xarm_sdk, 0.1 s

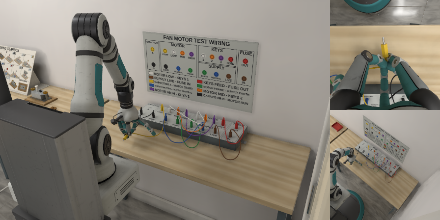R 461 164 55, 0 0 -100, 82 57 0, 0, tips 0 -5 132, 12 -4 151, 6 4 133, -5 4 133, -111 -36 129. Base. Camera -489 -626 814, 75 47 -46, 50 -86 -5
arm.set_servo_cartesian([460.6, 163.8, 55.4, 179.9, -0.1, 125.1])
arm.set_gripper_position(0)
arm.move_thumb(0.0, -4.8, 132.2)
arm.move_index(12.3, -3.5, 151.4)
arm.move_middle(5.6, 4.2, 133.3)
arm.move_ring(-5.1, 3.9, 133.0)
arm.move_little(-111.3, -36.2, 129.4)
base.move(0.0, 0.0, 0.0)

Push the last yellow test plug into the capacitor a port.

arm.set_servo_cartesian([461.5, 164.0, 56.4, 179.9, -0.1, 124.6])
arm.set_gripper_position(33)
arm.move_thumb(0.0, 12.1, 115.4)
arm.move_index(5.3, -3.0, 147.9)
arm.move_middle(-6.5, -9.4, 117.5)
arm.move_ring(7.2, -9.4, 117.4)
arm.move_little(-111.1, -36.4, 129.7)
base.move(0.2, 0.0, 0.0)
